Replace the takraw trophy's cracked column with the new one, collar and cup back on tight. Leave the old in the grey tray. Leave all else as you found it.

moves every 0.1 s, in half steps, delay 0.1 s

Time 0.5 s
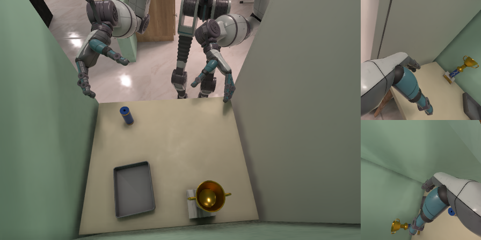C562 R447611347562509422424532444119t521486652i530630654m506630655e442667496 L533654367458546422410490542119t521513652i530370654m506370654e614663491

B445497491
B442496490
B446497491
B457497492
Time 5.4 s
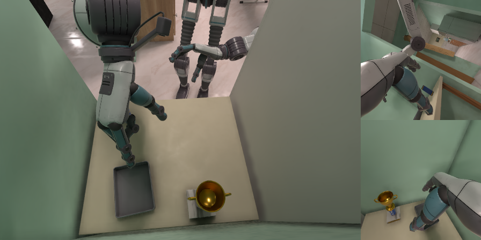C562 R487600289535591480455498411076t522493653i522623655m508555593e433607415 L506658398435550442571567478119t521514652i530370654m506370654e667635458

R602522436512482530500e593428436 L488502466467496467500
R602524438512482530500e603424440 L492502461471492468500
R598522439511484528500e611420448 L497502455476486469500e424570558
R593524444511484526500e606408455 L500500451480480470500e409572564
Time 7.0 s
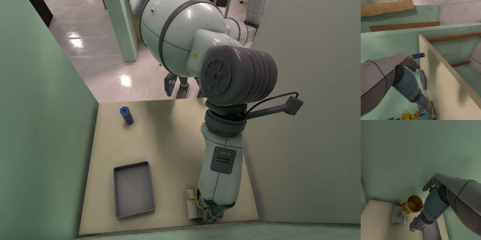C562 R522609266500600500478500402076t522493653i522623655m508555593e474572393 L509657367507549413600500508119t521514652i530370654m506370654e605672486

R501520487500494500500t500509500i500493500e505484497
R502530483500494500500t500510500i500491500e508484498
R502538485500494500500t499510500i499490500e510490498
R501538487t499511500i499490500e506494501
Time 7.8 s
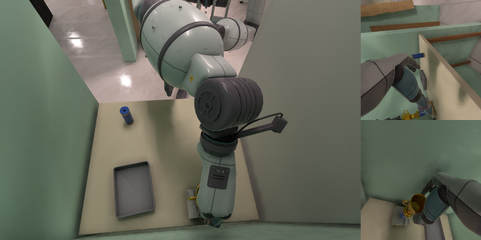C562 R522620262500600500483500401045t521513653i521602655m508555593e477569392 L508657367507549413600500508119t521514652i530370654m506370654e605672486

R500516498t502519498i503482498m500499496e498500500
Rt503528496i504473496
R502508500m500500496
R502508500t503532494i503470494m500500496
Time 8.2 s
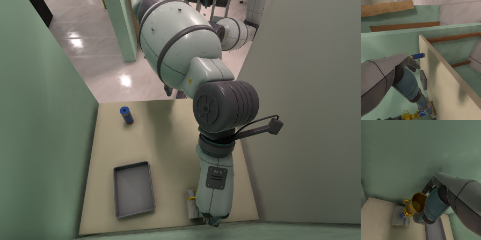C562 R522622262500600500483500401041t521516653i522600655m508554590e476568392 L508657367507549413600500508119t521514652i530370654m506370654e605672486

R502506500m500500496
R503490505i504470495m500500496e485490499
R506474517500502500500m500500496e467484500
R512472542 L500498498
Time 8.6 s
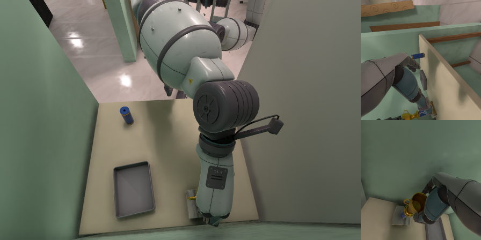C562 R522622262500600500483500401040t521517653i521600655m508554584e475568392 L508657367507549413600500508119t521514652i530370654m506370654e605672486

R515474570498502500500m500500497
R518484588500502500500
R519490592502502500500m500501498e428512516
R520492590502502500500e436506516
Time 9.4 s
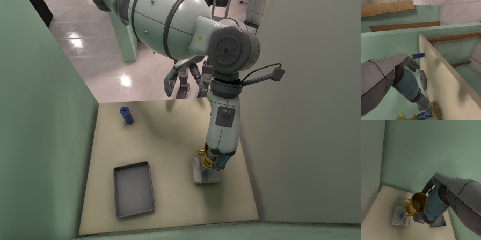C562 R528620294500600499480499402041t521517653i522600655m508555579e446572398 L508657366507549413600500508119t521514652i530370654m506370654e605672485

R479490590504502499500e438506525
R468490588502504500500e437506528 L500498502
R461490586e435504530
R457490583502504500500
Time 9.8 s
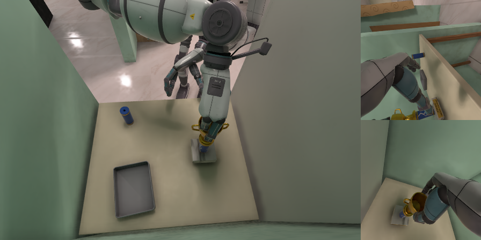C562 R524620312500600499478499402041t521517653i522600655m508555579e433574403 L508657366507549413600500508119t521514652i530370654m506370654e605672485

R454490579 L500502498
R456492573 L502512483
R462494565502502501500 L504524466
R474502546e466498521 L505532453
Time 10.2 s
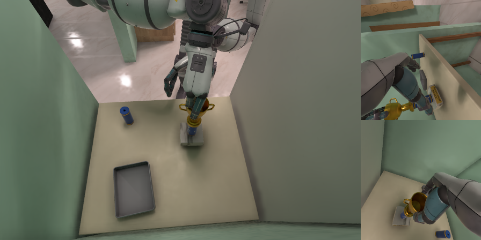C562 R515620329501600499476499403041t521517653i522600655m508555579e419577411 L508658365507549413600500508119t521514652i530370654m506370654e606672485

R485514524 L504534450
R492516508 L504532456
R497512503 L504524464
R500512500 L503514481
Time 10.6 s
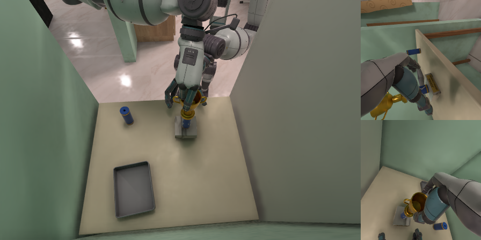C562 R511622336500600500475500403040t521517653i522600655m508555579e414578414 L509664356507549413600500508119t521514652i530370654m506370654e607671478

Rt504530495m500501499
L500500500
hold
hold
hold
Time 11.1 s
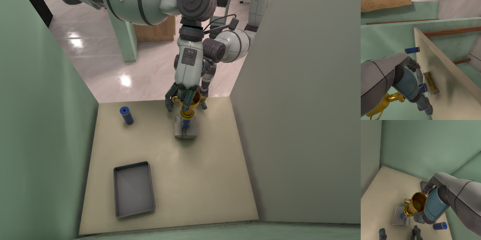C562 R510622336500600500475500403041t521517653i521601655m508556579e414578415 L509666353507549413600500508119t521514652i530370654m506370654e607671477

L500500498
L499500496
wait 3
R502506500 L498510482500504500500t500497501i500503501m500504500
R502502500 L494522467500506500500t500494501i500507501m500507500e507494469
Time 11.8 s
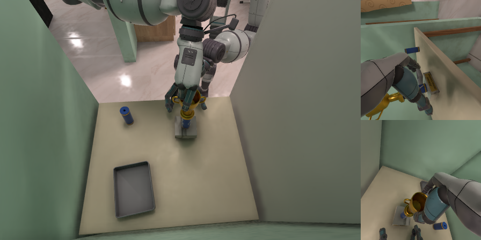C562 R510622336500600500475500403041t521517653i521601655m508556579e414578415 L509666353507549413600500508119t521514652i530370654m506370654e607671476

R502502500 L494526460t500491501i500509501m500510500
L496524468500502500500t500490500i500509500m500510500
R500502500 L500520473t500490500i500509500m500510500
L503516477t500490500i500510500m500510500
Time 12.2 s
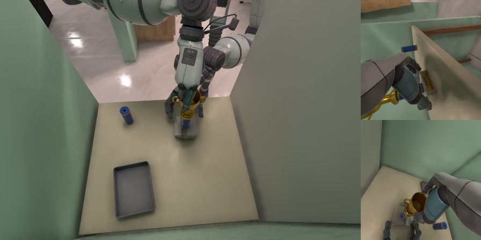C562 R510622336500600500475500403041t521517653i522600655m508556579e414578415 L508671346505548413600500505102t522504653i530381655m506381654e608670471

L503512487t500489500i500510500m500510500
Lt500495500i500498500m500505500
Lt500501500m500505500
Lt500494500i500505500m500501500
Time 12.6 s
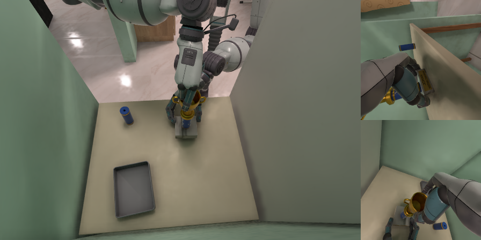C562 R510622336500600500475500403041t521517653i522600655m508556579e414578415 L508673343505548413600500505085t521495653i530387655m506392654e608670469

L500502498t501482500i500514500m500505499
Lt501471498i500520500m500509499
Lt502469498i500520500m500509499
R502500500500498500500t505530495 Lt502467497i500522499m501510499
R502500500500486500500 L500502500
R500502500500470500500 L500506500t502468497
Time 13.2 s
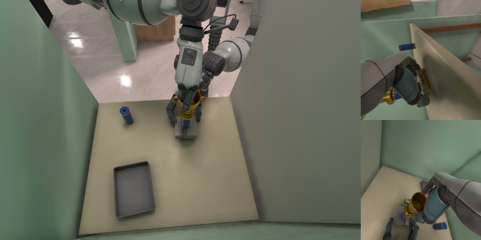C562 R510622336500600500476500403041t521517653i522600655m508556579e414578415 L508673343505548413600500505081t521493653i530389655m505394654e608670469

R500502500500454500500 L500508500
R500502500500440500500e458490529 L500510500
R502502500500426498500
R502502500501418498500e458482531
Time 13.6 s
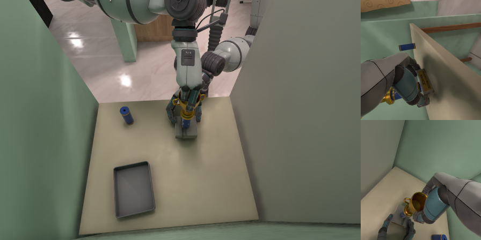C562 R510622336499600500506500400041t523517653i521601655m508556579e408577419 L508673343505548412600500505081t521493653i530389655m505394654e608670469

R502502500501418498500e466470523 L500510498
R502502501500422498500
R500502502501424498500t502530494
R502502500501424498500
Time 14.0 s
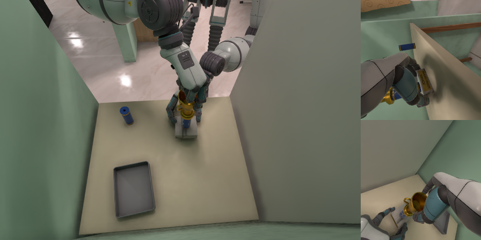C562 R510622336498600499559500419041t523517653i521600655m508556579e402572423 L508673343505548412600501506081t520493653i530389655m505394654e608670469

R503502497501438498500
R504502499501466498500
hold
hold
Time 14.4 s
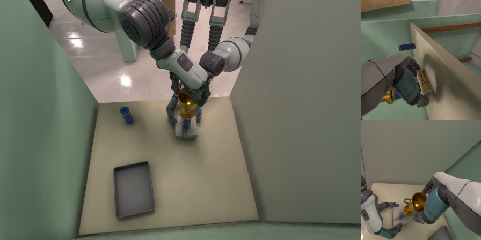C562 R510622336500600499587499450041t522517653i521600655m508556579e403574422 L508673343505548412600500506081t520493653i530389655m505394654e608670469

R502502501502500500500
R502502500 Lt505468497i499521499
hold
Rt501517498i502483498
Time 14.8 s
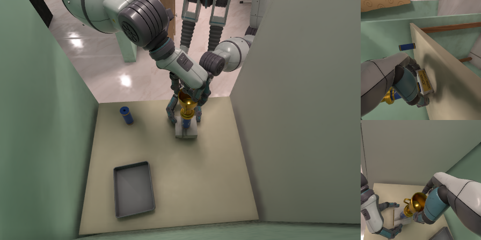C562 R510622336500600500587499451041t522517653i521600655m508556579e403574422 L508673343505548412600501506081t520493653i529389654m505394654e608670470

R502504501t500502500i500498500
Rt500499500i500501500
L500508498502502500500
R500504498t502500500i501501500
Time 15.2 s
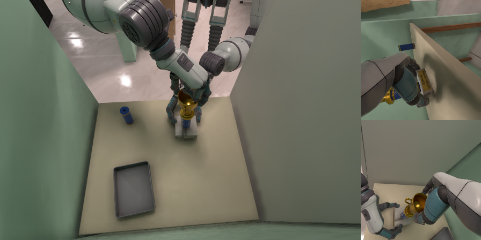C562 R511622336501600500587499451044t520514653i521601655m508556579e403574422 L508673343505548412600500505081t520493653i529389654m505394654e608670469

Rt502500500i500502500
R500502500t502497500i500505500
R501500506t501492500i500508500m500499506
R503500520500508500500t501488500i500509500m500498509
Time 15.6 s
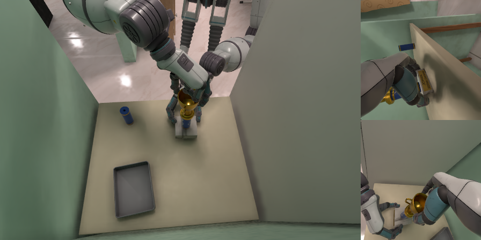C562 R511623336500600500587499451048t522512653i521605655m508556579e403574422 L508673343505548412600500505081t520493653i529389654m505394654e608670469

R508502539500522500500t500489500i500510500m500498509e476486518
R502502567500530500500t499491500i500510500m500500507
R483500591500528500500t499491500i500510500m500501505
R456500595500522500500t500492500i501508499
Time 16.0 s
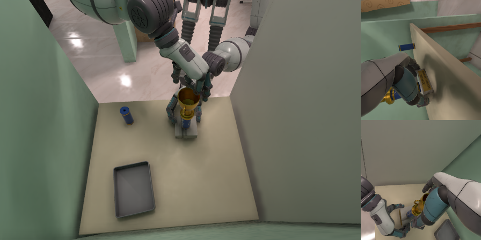C562 R511623347500600500579500438068t521498653i521619655m508554590e398572426 L508673343504548412600500505081t520493653i529389654m505394654e608670469

R428500577500520500500i500503500m500500502
R414502542502518500500e439490577 L500508498
R411502499502518500500i500501500e457486558
R424500459502516500500
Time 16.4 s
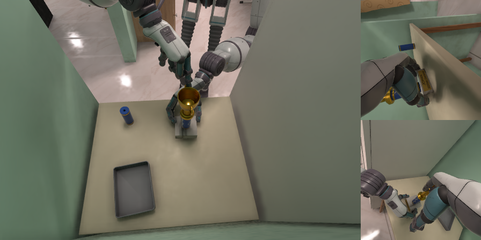C562 R497622360500600499569499428078t522492653i521625654m508554593e385572442 L508673343504548412600500505081t520493653i529389654m505394654e609670469

R447502427502512501500 Lt506468497m501510499
R479502408
R517500403e548498435
R552500419i499502499e557498428
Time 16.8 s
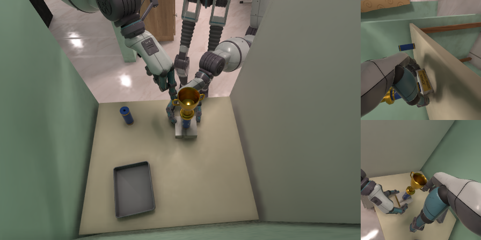C562 R488622345500600500564500423077t521492653i522622655m508554593e384571442 L508673343505548412600500505081t520493653i529389654m505394654e609670469

R582500447i498502499e559500430
R595502485498502500500i499504499e552504444
R595502526i500506498e536506462
R576500559e515504486
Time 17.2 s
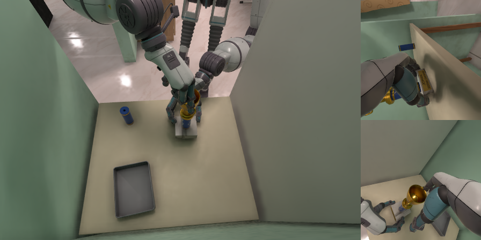C562 R504622337500600501563501423077t521492653i520623655m508554593e396571428 L508673343505548412600500505081t520493653i529389654m505394654e608670469

R544502586i501503499e487504514
R506500593
R467502591i502500501
R434502568i502498501
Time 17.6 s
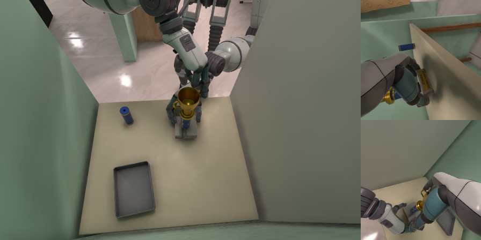C562 R511622354500600499563500423079t522492653i521628653m508554593e395572429 L508673343504548412600500505081t520492653i529389654m505394654e609670469

R410502537e437490577
R404502497i500497501e450486564
R411500458e474486535
R437502427e498494500
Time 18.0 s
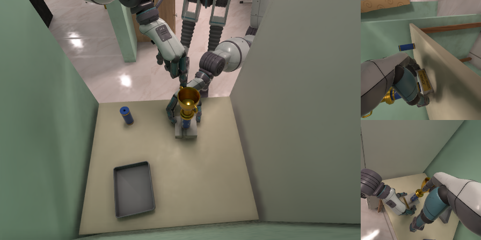C562 R494622360500600499564499423077t522492653i523623655m508554593e383571444 L508673343505548412600500505081t520493653i529389654m505394654e609670469

R471500406i499500500e524500465
R511500403e543500440
R547500414i498501499e557500428
R576502442e561502429
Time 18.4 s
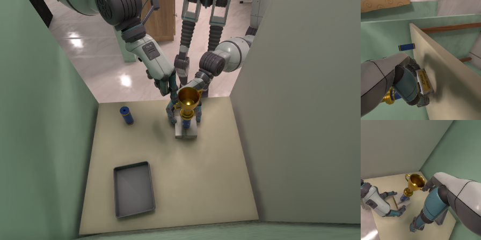C562 R490622341500600501564500423077t522492653i522623655m508554593e386570439 L508673343505548412600500505081t520493653i529389654m505394654e609670469

R595500477e555502439
R595500518i500506498
R582502556
R552502584i502506499 Lt507468497
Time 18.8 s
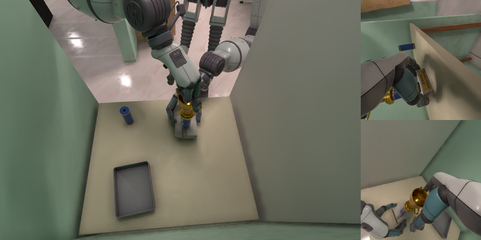C562 R508622339500600500563500423076t522492653i520621655m508554593e398571426 L508673343504548412600500505081t520492653i529389654m505394654e608670469

R512504598e469502532
R473502591e449496554
R437500571i501503499e437494571
R415500541e438490575
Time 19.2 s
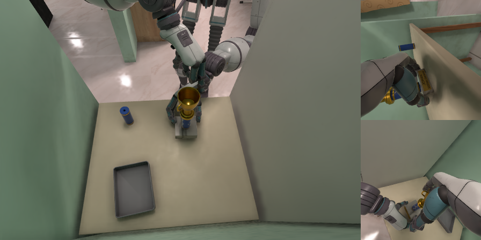C562 R509622358500600499563499423078t522492653i521626654m508554593e393571432 L508673343504548412600500505081t520492653i529389654m505394654e609670469

R404502505
R409502465i500501499
R429502431
R463502410
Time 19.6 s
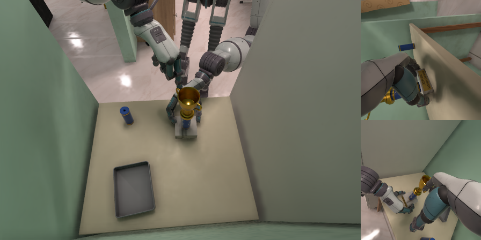C562 R490622357500600499564499423077t522492653i523623655m508554593e382570445 L508673343505548412600500505081t521493653i529389654m505394654e609670469

R505500402e541496442
R542500411i499506498e555496429
R573500435i498507497e560498427
R590502472e556504437
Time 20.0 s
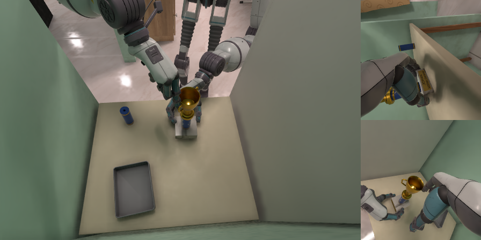C562 R493622338500600501564500423076t522492653i522621655m508554593e389569436 L508673343505548412600500505081t521493653i529389654m505394654e609670469

R596500511i499507497e544504454
R584502549e523506478
R559502580i501506498e499504502
R521502596e474504527
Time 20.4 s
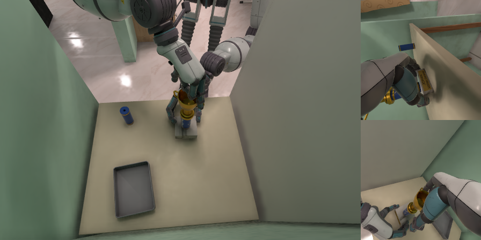C562 R511622342500600500563500423077t522492653i520624654m508554593e398570426 L508673343505548412600500505081t521492653i529389654m505394654e608670469

R480502595500502500500e453502551
R447502577502506500500i501504498e444498563
R422502552502512500500e440496573
R413500515502516500500i501504498e448494564
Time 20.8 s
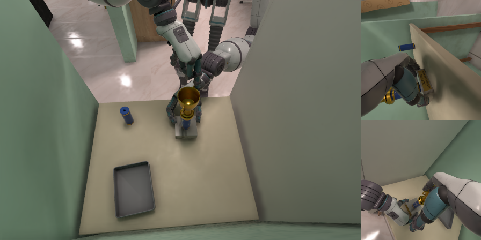C562 R506622360500600499561500421078t522492653i521625654m508554593e390570435 L508673343504548412600500505081t521492653i529389654m505394654e609670469

R418500477502518500500i500504498e467492543
R439502443502520500500e492496510
R467500415500520500500i499505497e517498477
R506500408500520500500i499506497e540502447
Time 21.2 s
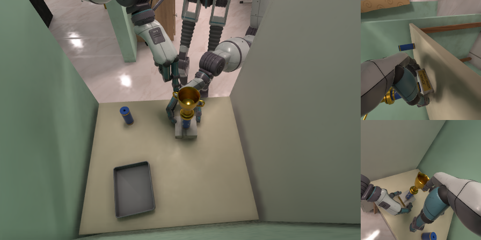C562 R491622355501600500550500413077t522492653i523624655m508554593e383569444 L508673343505548412600500505081t521492653i529389654m505394654e609670469

R547500414500520502500i499507497e559504424
R577502438500524502500i499508496e570506417
R593502469498530500500e574508422
R592498496498536500500i500508496
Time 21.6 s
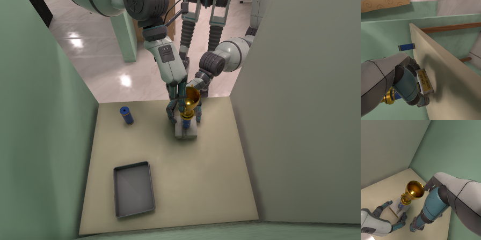C562 R501622339501600501535501406078t522492653i521626654m508554593e394570430 L508673343505548412600500505081t521492653i529389654m505394654e608670469

R575500510498538500500
R549500508498538500500
R523502503498538500500
R505502497499532502500
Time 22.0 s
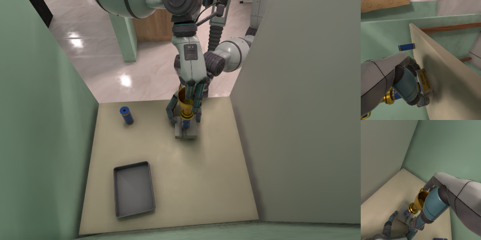C562 R514621340501600500509500400079t522492653i521628653m508554593e406572419 L508673343505548412600500505081t521492653i529389654m505394654e608670469

Ri500501499
Ri500497501
R500500500500500500500i500497501
hold
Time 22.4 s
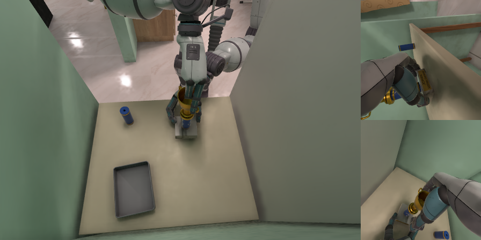C562 R514622340500600500498500400077t522492653i521624655m508554593e409573417 L508673343505548412600500505081t521492653i529389654m505394654e609670469

R499502494500502500500t500504500i500498500
R492504483500504500500t500507500i500495500e503494497
R488502476500506500500t500509500i500493499
R486502479500506500500t500510500i500507498
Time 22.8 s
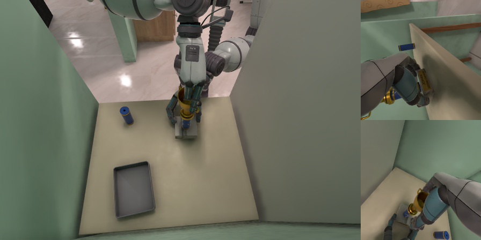C562 R513622338500600500496500400067t522498653i521616657m508554593e410573417 L508673343505548412600500505081t521492653i529389654m505394654e609670469

R488502486500506500500t500510500i500509498
R488502495500506500500t500511500 Lt508468497m500510498
R489500499500506500500t500511500
Rt500510500
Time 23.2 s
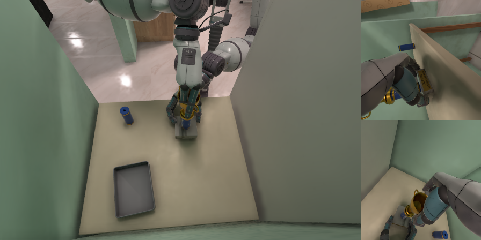C562 R510622336500600500492500400058t522511653i521624654m508554593e410573416 L508673343505548412600500505081t521492653i529389654m505394654e609670469

Rt499503500
Rt500502500i500492502m500500499
Rt501512499i501482503m500500496
Rt501523497i501472503
